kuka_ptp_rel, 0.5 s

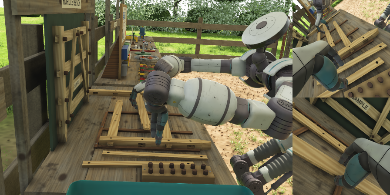R joints 119 35 -81 106 52 -81 66, 807 -22 65, 0 0 -100, 100 8 0, 39, tips 22 26 153, 30 85 154, 5 86 155. L joints 116 64 -63 66 116 -102 -82, 747 545 135, 0 0 -100, 1 100 0, 42, tips 21 -27 153, 30 -90 154, 6 -89 154. Torso joints 279. Base. Camera 834 1540 588, -3 -96 -29, -100 2 5

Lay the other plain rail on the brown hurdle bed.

R: PTP_REL {A1 -1.65, A2 -3.60, A3 -1.34, A4 -1.39, A5 -3.34, A6 -2.29, A7 5.62}
R: GRIP(23.1)
L: PTP_REL {A1 -0.01, A2 0.06, A3 0.03, A4 -0.06, A5 0.05, A6 -0.04, A7 -0.11}
L: GRIP(42.6)
